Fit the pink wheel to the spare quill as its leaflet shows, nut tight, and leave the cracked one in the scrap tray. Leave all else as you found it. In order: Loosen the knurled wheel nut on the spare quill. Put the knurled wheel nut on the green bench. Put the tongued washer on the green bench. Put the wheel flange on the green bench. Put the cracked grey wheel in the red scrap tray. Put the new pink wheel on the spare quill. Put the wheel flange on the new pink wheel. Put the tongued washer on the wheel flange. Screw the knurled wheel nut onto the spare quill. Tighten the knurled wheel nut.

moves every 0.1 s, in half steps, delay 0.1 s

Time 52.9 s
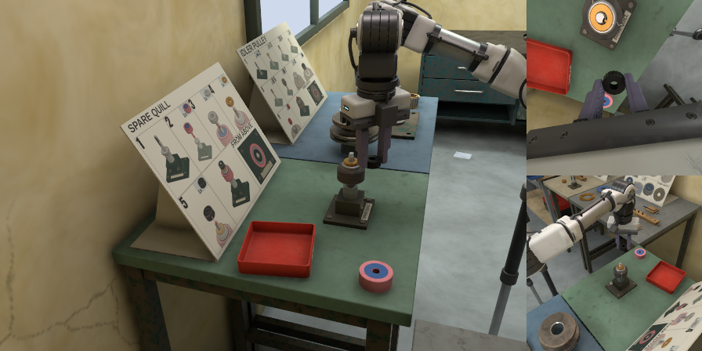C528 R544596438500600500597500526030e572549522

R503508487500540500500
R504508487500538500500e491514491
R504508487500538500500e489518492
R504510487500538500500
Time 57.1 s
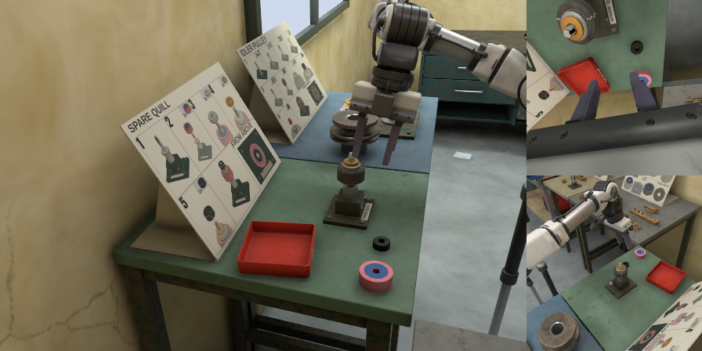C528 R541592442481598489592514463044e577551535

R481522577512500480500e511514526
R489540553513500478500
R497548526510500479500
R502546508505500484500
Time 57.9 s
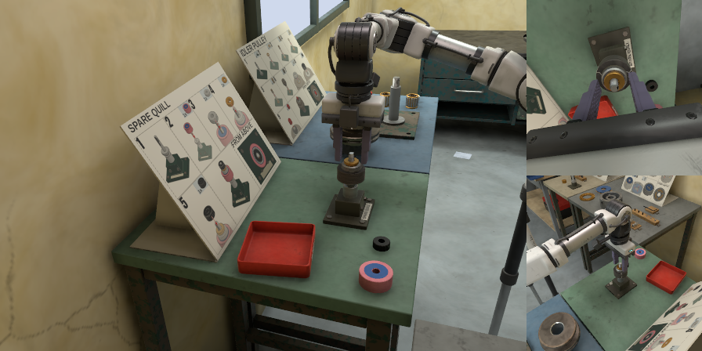C528 R538603457500600500593500463041e576558538

hold
R500500500500500500460
hold
hold
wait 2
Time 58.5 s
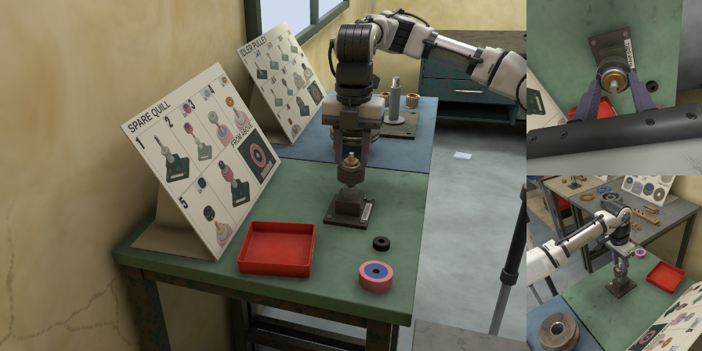C528 R538604457500600500593500463032e576558538

hold
hold
hold
R500484500
R500468500e504478496
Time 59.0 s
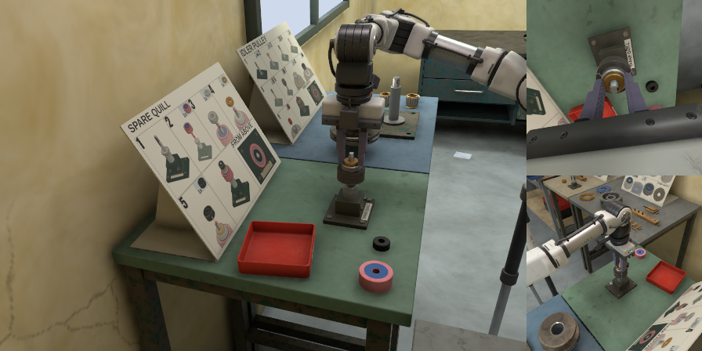C528 R538603457500600500593500463029e576558538

R503454501
R507452505
R531466529
R557486554
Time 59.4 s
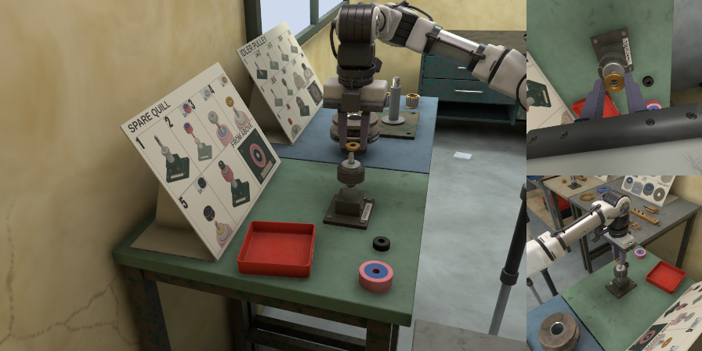C528 R541594459500600500593500463029e579553539

R570510568e555506573
R571530569e558516574
R564556560e552530568
R552576550501500497500e542542557
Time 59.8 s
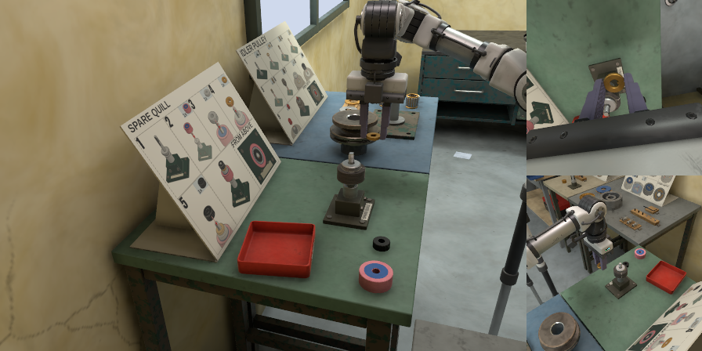C528 R555599473499600500593501463029e590557554

R535592534e527548540
R522602520e514554527
R511604508e504552516
R504600503e498550510
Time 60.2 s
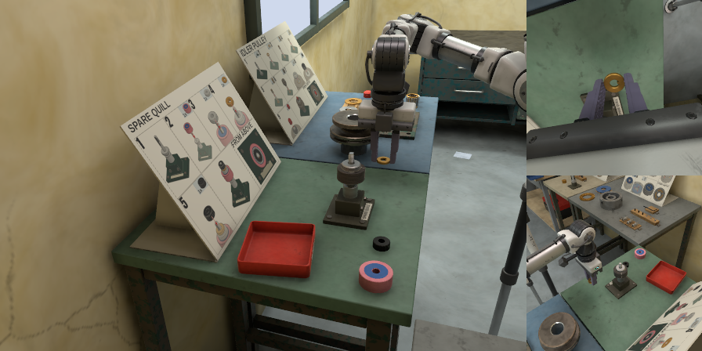C528 R560617478500600500593500463029e594565560

R500578500e498534505
R500554500e500522504
R500532500e499516503
R500518500
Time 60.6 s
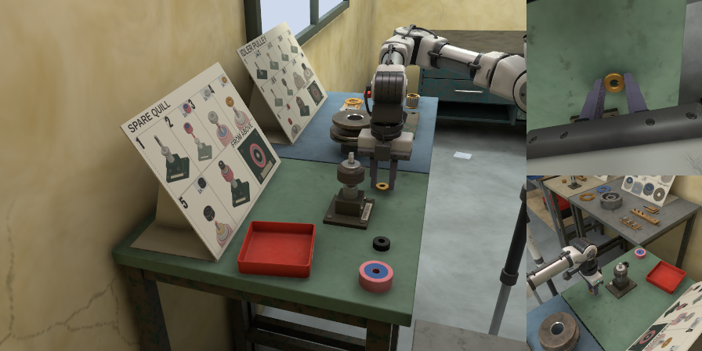C528 R560633478500600500593500463029e594573562

R500508500
hold
hold
R500500500
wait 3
R500500500500500500513
hold
hold
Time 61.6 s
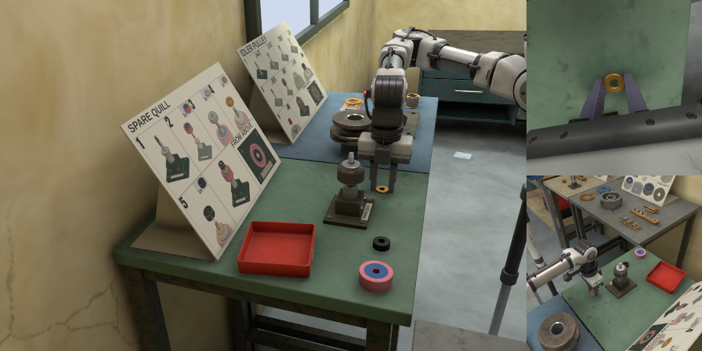C528 R560634478500600500593500463029e593574562

hold
hold
hold
R500492500
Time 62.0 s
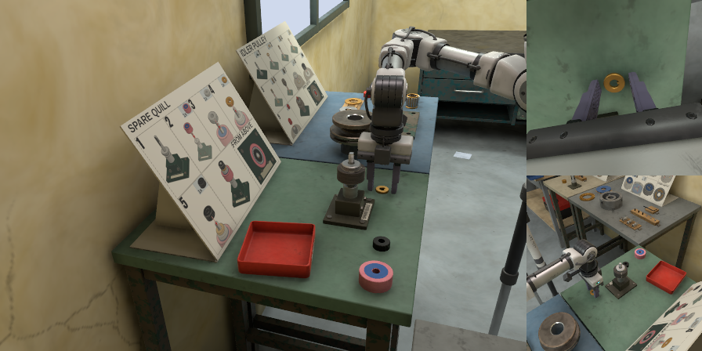C528 R560634478500600500593500463042e593574562

R498472501499500503500
R497444499499500507500
R497418499498500514500
R495400498497500520500e522446504
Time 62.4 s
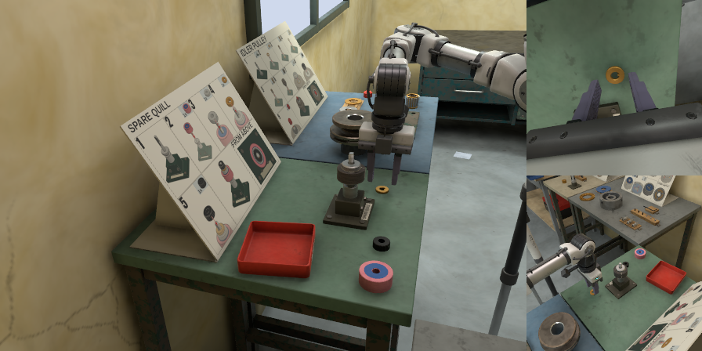C528 R560623478495600499593505463042e595569562

R491392496496500522500
R484392490497500524500
R470400477497500526500
R455412460497500520504e479452468
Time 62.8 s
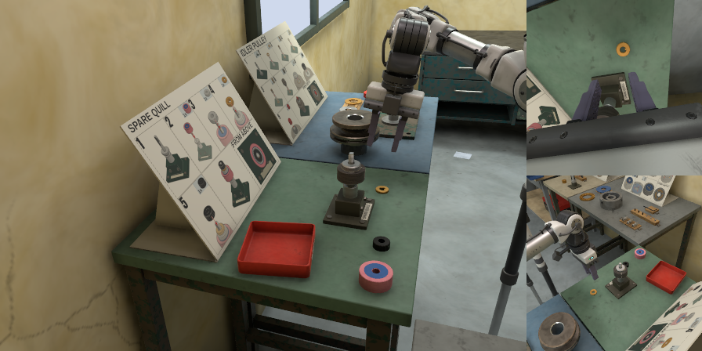C528 R556601476477597497591520463042e598559561

R442436442498500501500e449458443
R433464433500500487507e430470424
R427490427500500482500e423488415
R436510436501500479500e432500420
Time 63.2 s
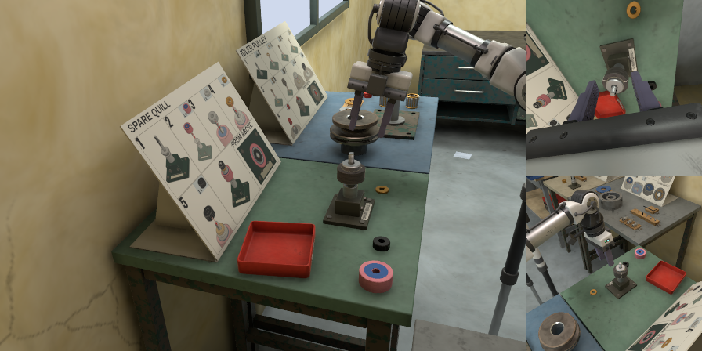C528 R543592463483598496592515463049e585552547

R461534459505500475500e446514438
R486550482507500474500e464520460
R497556495505500484500
R502548499503500492500
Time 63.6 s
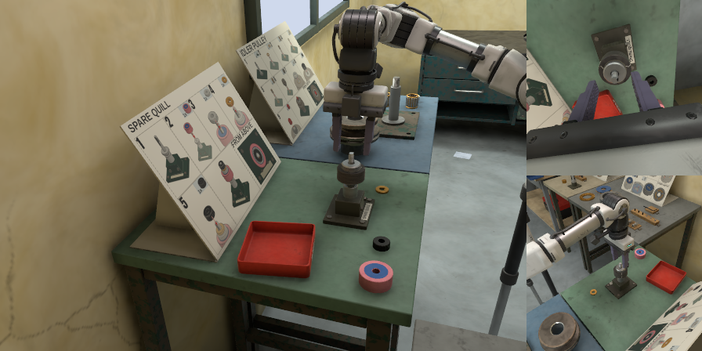C528 R538600457499600500593501463049e577556537

R501536502
R501524502
hold
hold
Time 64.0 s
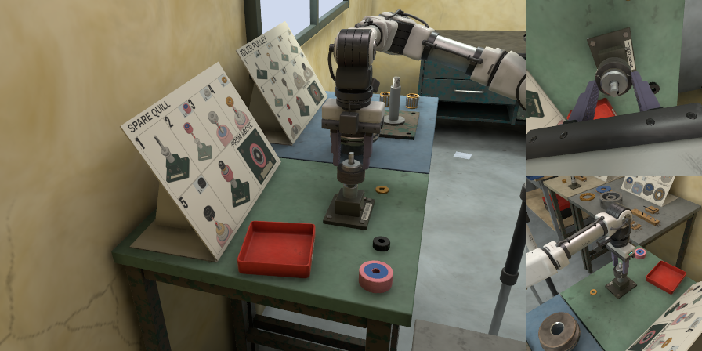C528 R538606457500600500593500463049e576559538

R500500500500500500460
R500500500500500500460
R500500500500500500460
hold
R500500500500500500490
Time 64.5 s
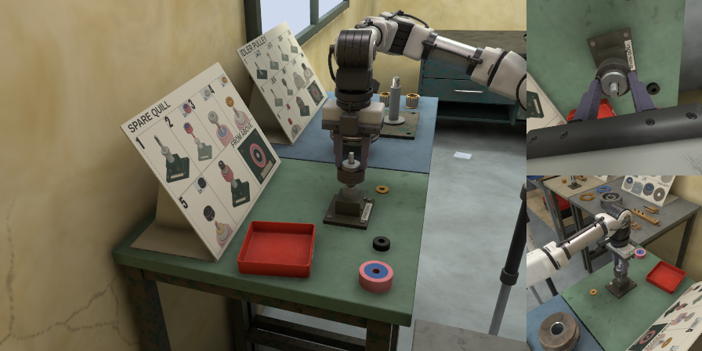C528 R538606457500600500593500463037e576559538

R500500500500500500490
R500500500500500500490
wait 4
R500484500
R500468500
R499458498e504476496
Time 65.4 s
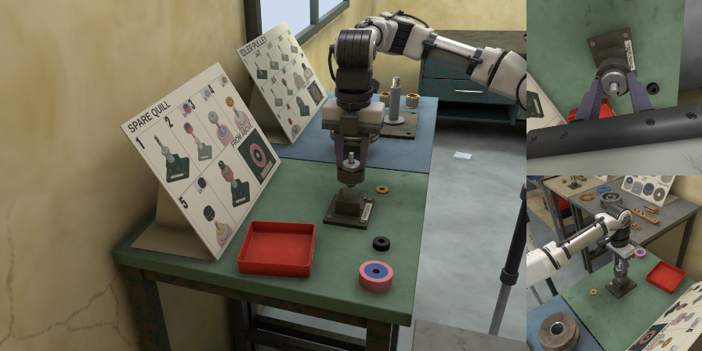C528 R538604457500600500593500463037e576558537

R501456502e507474496
R505454518e513478509
R506460539e523488527
R512486568e538500553
